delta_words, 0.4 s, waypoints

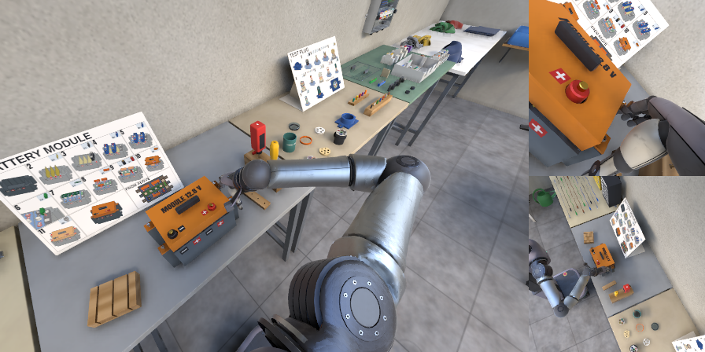R -106 526 380, -8 100 0, -68 -6 73, 81, tips 13 -10 103, 17 89 104, 3 89 105, -11 87 103. Base. Head -48 49. Camera 644, 0 75 66, 100 0 0

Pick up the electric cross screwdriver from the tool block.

R right 7 up 78 away 21 tipnear 1 cw 8t500503501i500497501m500498500r500501499 B500500500 E501500
